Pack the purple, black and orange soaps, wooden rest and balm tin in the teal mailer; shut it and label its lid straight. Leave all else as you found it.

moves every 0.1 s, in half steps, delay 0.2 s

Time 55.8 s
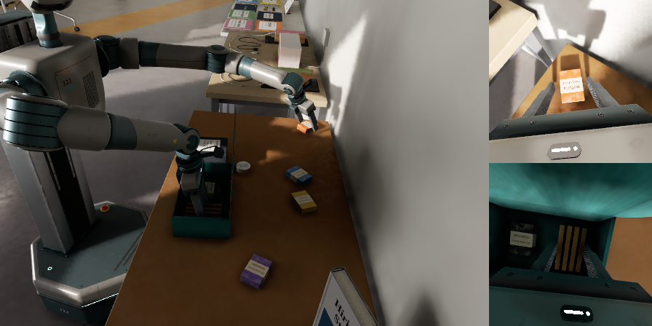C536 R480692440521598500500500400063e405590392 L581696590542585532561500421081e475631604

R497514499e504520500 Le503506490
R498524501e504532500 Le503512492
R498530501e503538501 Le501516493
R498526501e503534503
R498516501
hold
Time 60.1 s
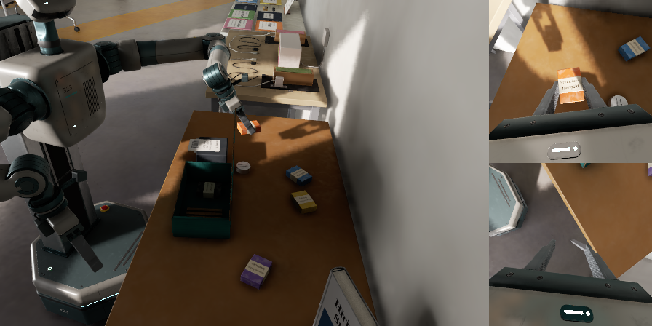C536 R413684384526597501572481433076e316626362 L512677544551585517532500405054e471623618

R489500483e499522503 Le502490488
Re506518500
hold
Re506520500
Re511522500
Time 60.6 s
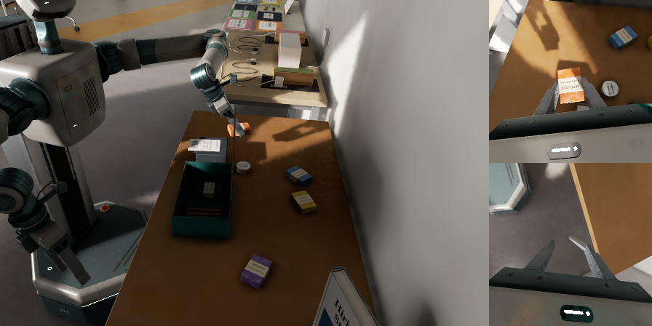C536 R408686377525597500582479446076e309638364 L504676538551585515528500404054e472618613

Re509530501
Re513532501
Re512534502
Re516536502
Re519542503
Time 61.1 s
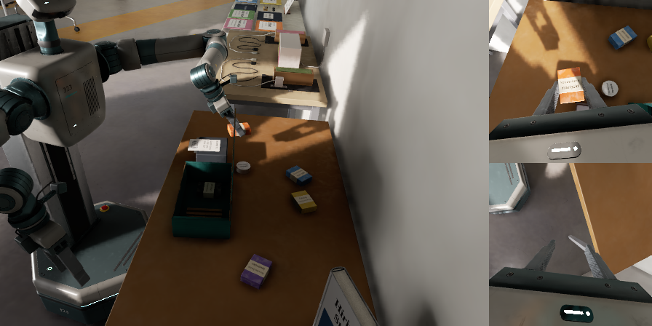C536 R408686377525597500582479446076e311644364 L504676538551585515528500404054e472618613

Re519550505
Re525556507
R503498503500498500531e528548506 L495496498
R520496501496488501500e533510496 L483496485500502500500
R537496496494476502500e537466485 L471494471500506500500
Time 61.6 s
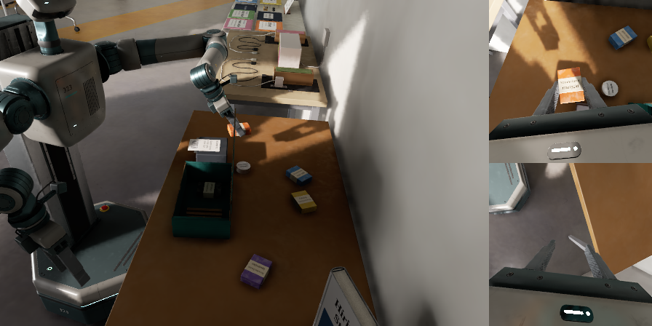C536 R408686377525597500582479446076e314653366 L504676538551585515528500404054e472618613

R550494491491466504500 L462492459500508500500e508478460
R556494490490464502500 L457492457500508500500e506466457
R562494493490464502500 L457492452500508500500e506462450
R568492498492466501500 L461492451500508500500e507472452
R573492505493468503500 L463492450498508501500
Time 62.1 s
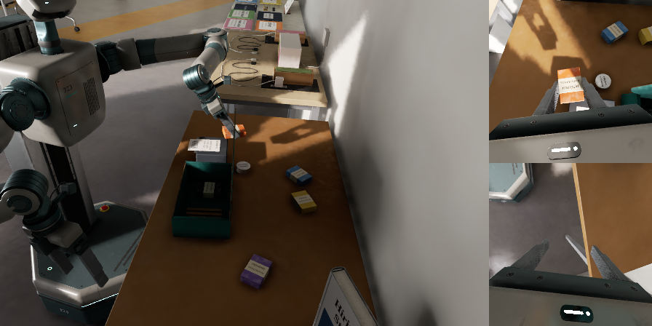C536 R416685375523597500590479462107e322650364 L499675531552585513525500403054e473615608

R578490506491468504500 L465494450498508501500e505480448
R594488510489462504500 L461492434498510501500e503464432
R622486509486450503500 L456492412500512500500e503460410
R646484510484442504500 L456494390500514500500e502472387
R662484511483436505500e674480531 L461496376500514500500e503488378
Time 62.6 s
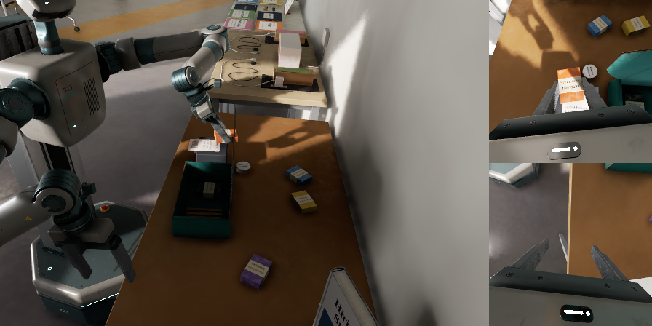C536 R432684375520598499597480486107e342658364 L491674520552585510519500402054e475610598

R666482511481434507500e657438527 L468498371498516501500e498498378
R666480511479432506500e642406527 L471498369498516501500e493502380
R665480509479432506500e640406537 L473498373498516501500e490502388
R666480507480432504500e644420554 L476498380498514501500
R668482506482432503500 L478498392497512499500
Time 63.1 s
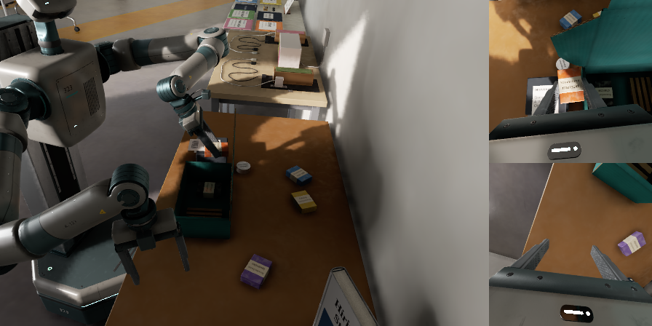C536 R464682377515599497594487531107e374653370 L485674495552585505510500400054e475606575

R670482510482432503500 L482498406499512498500
R664486523482434503500 L485498424499510498500
R658492540483436500500 L488498442
R641498556485442500500 L491498462498504501500
R617506567488450496500
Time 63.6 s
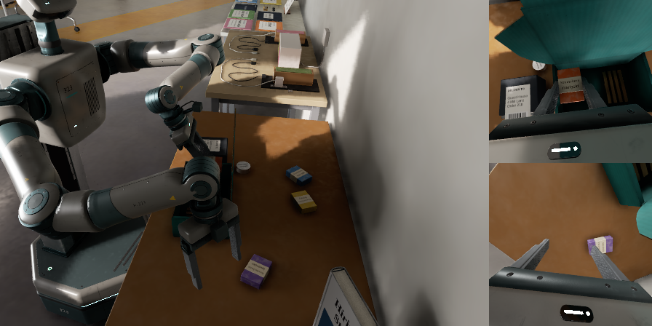C536 R497679379513599492570496571107e404639384 L481674475553585501502500400054e471606556

R589508566491462495500
R562510557495472493500 L497496499499502498500
R538508541498482494500 L498496501
hold
L499498503500500500500
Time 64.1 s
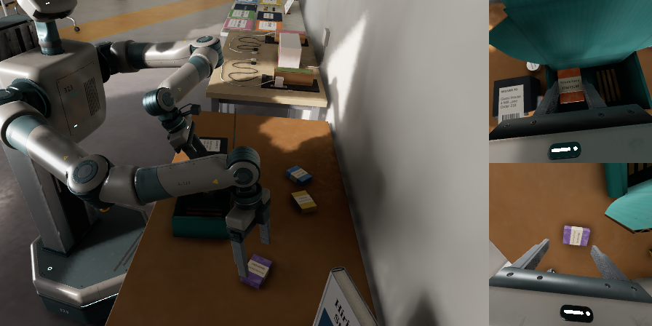C536 R517680390517598491546500589107e422633402 L481674472553585500500500400054e470607552

hold
hold
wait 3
R497496503 L500496504
R498496505
hold
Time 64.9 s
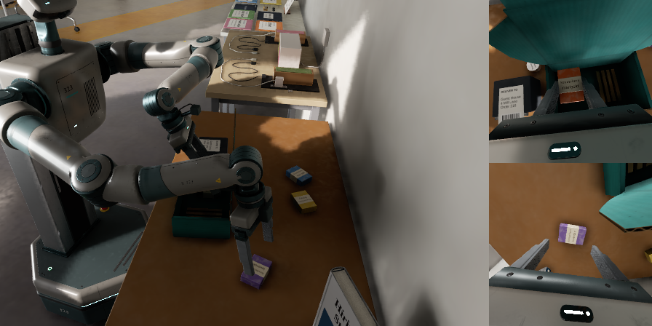C536 R519680392519598491544500590107e423633404 L481674472553585500500500400054e470607552

L498498505
hold
hold
L499498503
R497502503500500500497 L499502503
R497524503 L500516500
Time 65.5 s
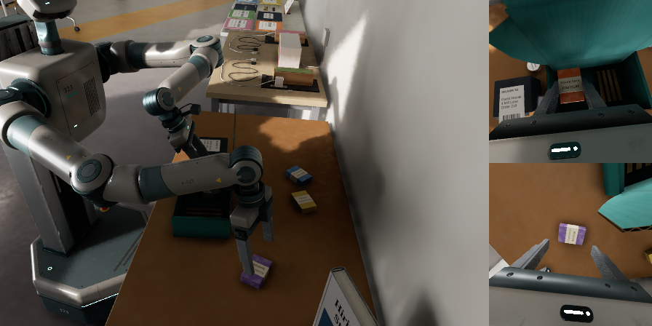C536 R519680393519598491544500590107e423633404 L481674472553585500500500400054e471607553

R495548504 L500536500
R495570504500502500500 L500556500
R497578503 L500570500
R498568505 L498566501e504540494
R497554503 L497556503
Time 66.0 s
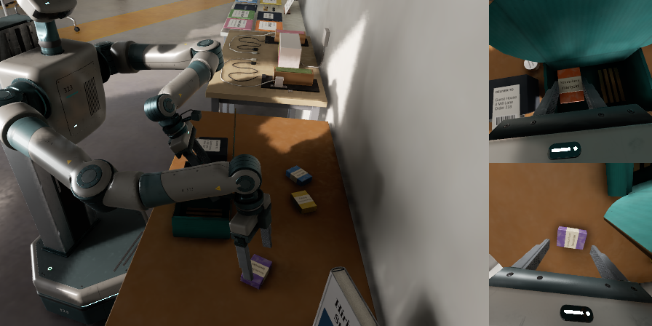C536 R519686393519598491544500590104e423637404 L481679472553585500500500400054e471610552

R497538503 L497542503
R496528501 L497532503
hold
R499508503 L499510503
hold
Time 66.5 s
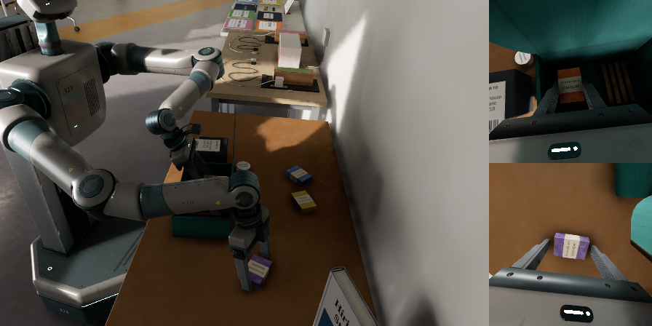C536 R519698393519598491545500589104e422643403 L481690472553585500500500400054e472616551

hold
R497498503500500500468 L499496503500500500513
hold
hold
hold
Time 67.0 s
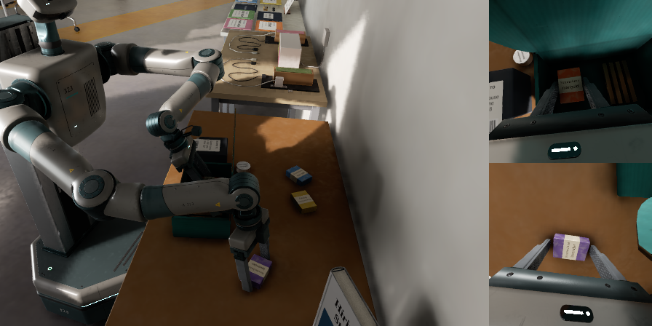C536 R519699393519598491545500589085e422644404 L481691472553585500500500400068e472617551

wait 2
R498476501 L498474501
R497454499 L499444503500502500500
R497422493 L500402511502508499500
R495400487 L501374523503518501500e500420548
R493384477 L507372549507540501500
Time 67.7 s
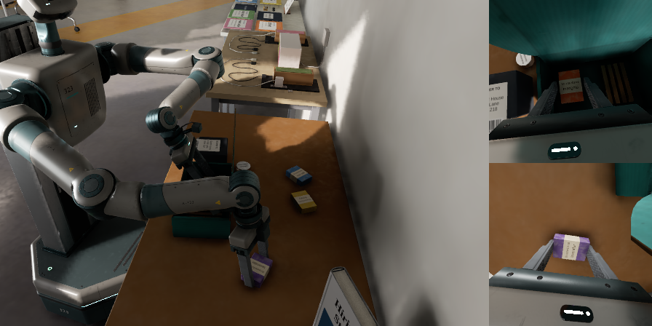C536 R519696392518598491545500589080e422643403 L481687472553585500499500400067e472616551

R488376470 L512388573510560504515
R473378465498502501500 L514406589513576506500
R456386466498504501500 L515416597515584505500
R427406469498508501500 L514420600515586505500
R404426476500512500500 L512420601515588505500
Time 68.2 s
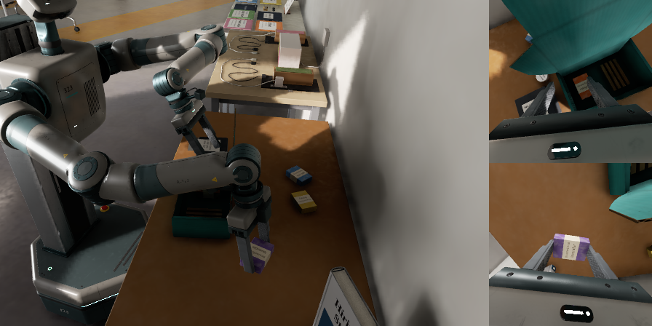C536 R517674387518598491545500589080e423631403 L483665483549586488467505406082e473602569

R383452489500516500500e411504406 L512422601516588507500e481490663
R374476508502520499500e401504404 L513424598515588505500
R375498537501530502500 L515436591515586505500
R387512567503542501500e421482437 L518454581515586505500e484510573
R413522595503552501500e454468465 L524482566515586505500e490532562
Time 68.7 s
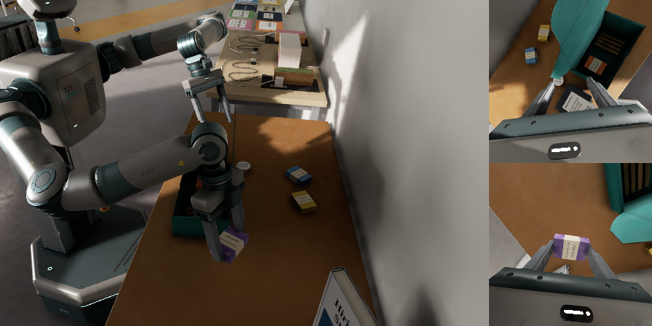C536 R498662384519597488554500584080e409628388 L486650502533590472419511442082e471598603

R438528615503560503500e486454491 L530508548515588505500
R456532627503564503500e519460516 L536540531515588505500
R470532635503566503500e539456532 L543562511515588505500
R474530635501566502500e546456540 L548586496515588505500
R476528634500566500500e553460548 L550600484515588505500
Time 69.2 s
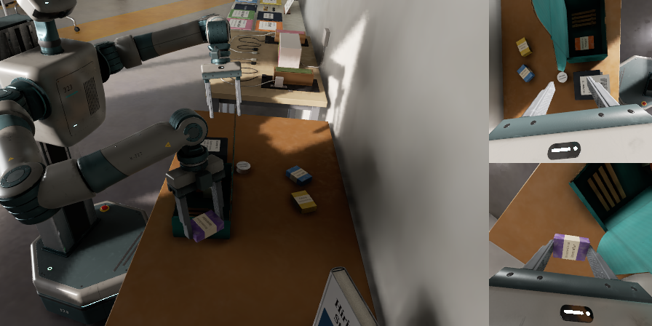C536 R483666403513598483580500560080e399624380 L492649513511594468401511498082e469603616

R478526627502562499500e558468552 L551608482515586505500
R479526620502558499500e556468555 L550608480514582503500
R482522604503550501500e551478551 L546596481512574502500
R484518590501544502500e548484550 L539582484510564503500
R487512570500534500500 L530562490507550501500
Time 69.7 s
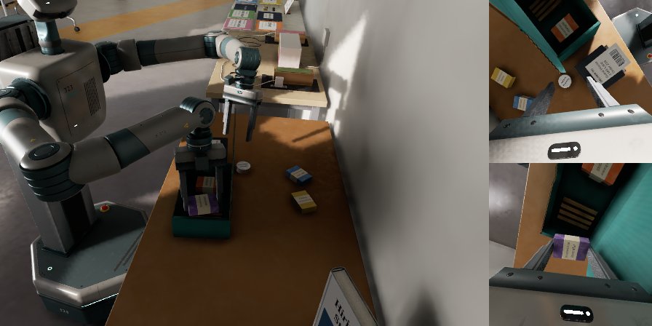C536 R479673428505598479598500521080e408616388 L502669510490597478416504554082e474615604

R491508553500526500500 L520544492506536500500
R494504533 L511526496
hold
L500502500
hold
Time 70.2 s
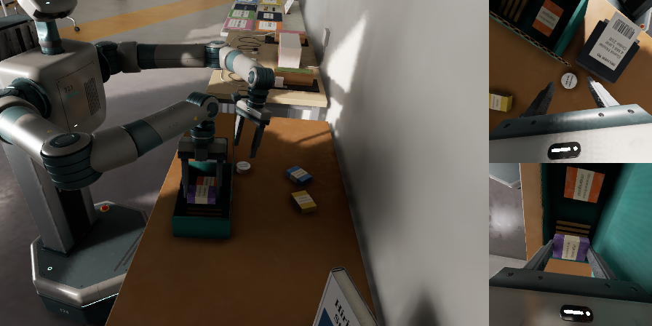C536 R478675439500598479600500501080e415613396 L507680508484598486435500576082e477622592

hold
L498498501500500500500
L498498501
hold
R497498499
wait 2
R500516500 L499522498500500500496
R501536502 L499546496
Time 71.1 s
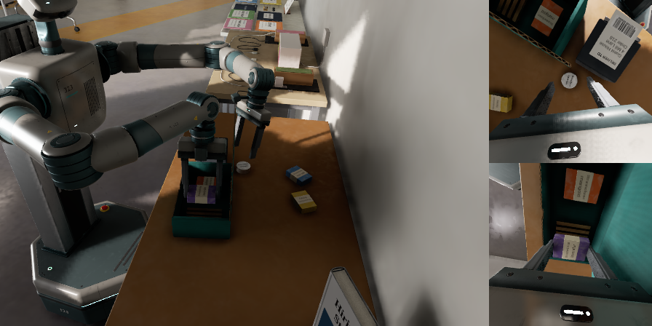C536 R478675440500598479600500501080e415614396 L508680508484598487435500576082e477622591

R501562502 L500572496
R501574502 L500582496
R498572501 L499572498
R498562501 L497556499
R496548501 L498540501
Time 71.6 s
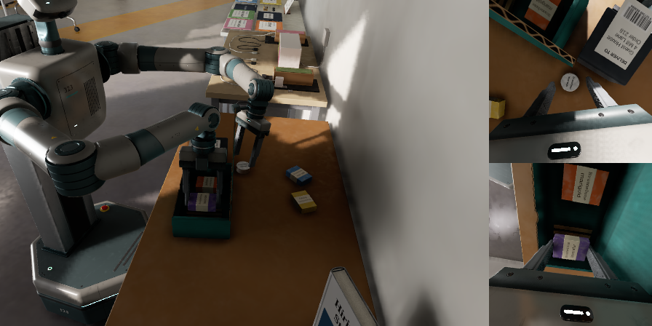C536 R478685440500598479600500501080e416618396 L508691507484598487436499576078e477627590

R496536501 L497532503e500514496
R496522501 L499520503
R498510501
L498500501
hold
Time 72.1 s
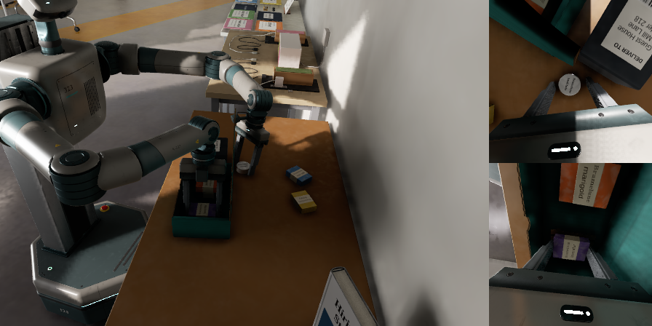C536 R478694440500598479600500501080e416624395 L508699507484598487436500576078e477632590

R498498501500500500513 L498498501500500500467
hold
hold
hold
hold
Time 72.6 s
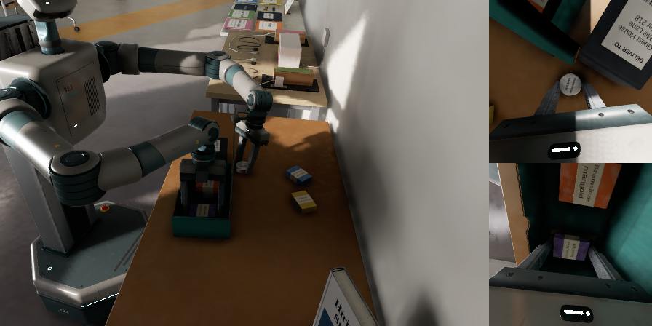C536 R478694440500598479600500501093e416624395 L508699507484598487436500576051e477632590

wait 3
L497498499
hold
hold
R498474501 L497474499
R498448501 L496448501
R498408501e500452504 L487408505499492498500
R498378501e499434507 L472380516499482498500
R498356501e494400513 L447370528500464500500
R497346497e489386515 L422372542501446502500
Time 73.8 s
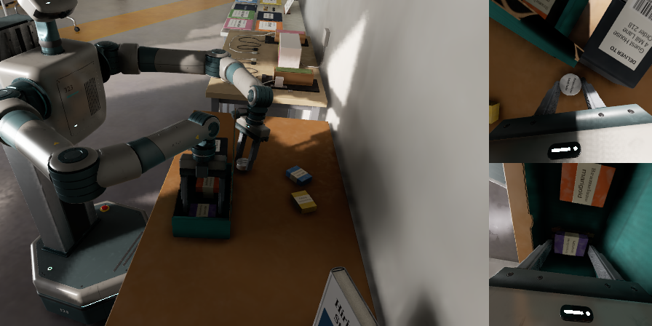C536 R478688440500598479600500501093e416621395 L508693507484598487435500576051e477629591

R490354476502500499500e468382502 L403386554501432502500
R483374447506500500460e455408484 L392392558499422503500
R475414406511500500460e433452451 L386398561499418503500
R474454375515500500460e424492434 L388402558501416502500
R485478355517500500483e428514432 L397414544501416502500
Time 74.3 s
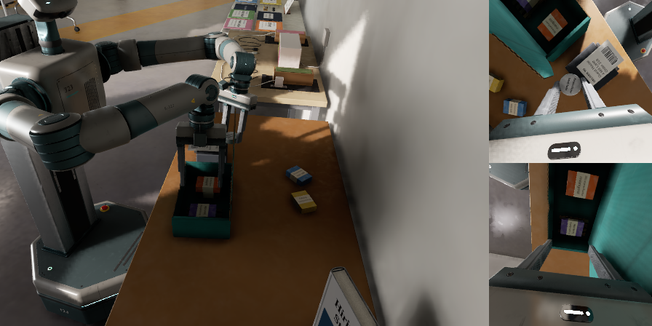C536 R477660437500598480600500501092e412601396 L494669515491598482413501549051e474616607

R504484348517500500500 L411430520501416504500
R527480353517500500500 L435458479501416504500
R546478363515500500500 L460486438499418503500e507452437
R554478381513500499500 L486514396501424502500e521462392
R552480399511500500500 L503530367500434500500e527474362
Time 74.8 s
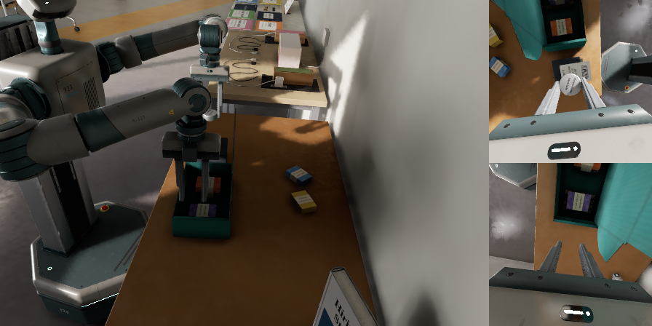C536 R476653410500600492600500501044e398601384 L475653521502598479400501493051e468603619

R540482423508500499500 L510538352500450500500e527490347
R530486447 L513542344497466499500e522504340
R518490469 L512544342497480499500
L512546342
L512546342
